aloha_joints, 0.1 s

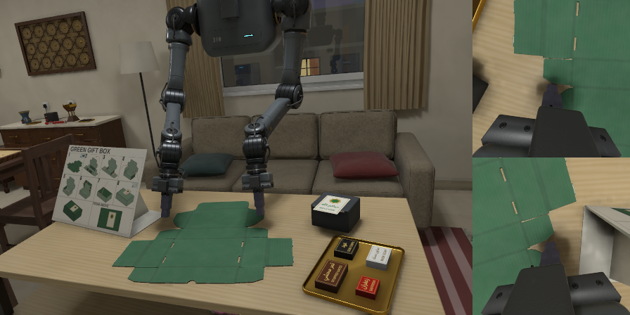R joints 17 7 -30 61 -1 -57 27, 547 -155 55, 35 -7 -94, 4 -99 9, 0. L joints 4 -5 -15 71 26 -55 -7, 494 164 54, 34 10 -93, 5 -99 -9, 0. Torso joints 658. Base. Camera 1462 448 545, -90 -32 -29, -31 95 -10
[0.069, -0.089, -0.265, 1.237, 0.454, -0.962, -0.126, 0.00, 0.292, 0.114, -0.528, 1.065, -0.012, -0.987, 0.472, 0.00, 0.658, 0.000, 0.000, 0.000]

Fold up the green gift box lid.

[0.061, -0.080, -0.279, 1.277, 0.470, -0.993, -0.133, 0.00, 0.281, 0.123, -0.523, 1.111, -0.017, -1.018, 0.472, 0.00, 0.634, 0.000, 0.000, 0.000]
